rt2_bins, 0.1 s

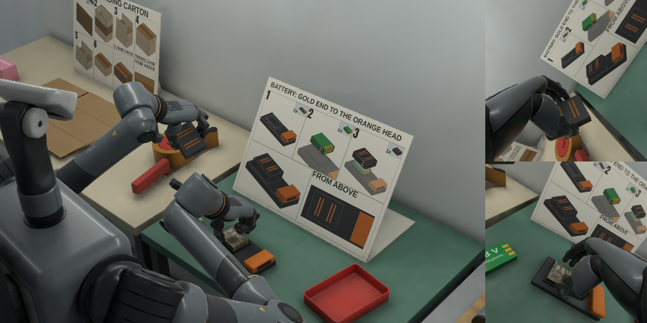R 503 101 44, 1 13 -99, 100 -4 0, 48, tips 17 18 124, 27 82 125, 6 83 124, -13 40 67. L 559 319 175, 23 24 -94, -97 17 -19, 52, tips 17 -13 124, 27 -82 125, 6 -82 125, -14 -43 57. Camera -312 -972 1173, 51 64 -57, 76 -65 -5

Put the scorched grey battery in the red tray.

0 127 128 127 127 128 129 156 128 120 128 128 125 128 128 125 128 128 128 128 128 128 128 128 128 128 155 128 128 128 128 128 128 128 128 128 128 128 128
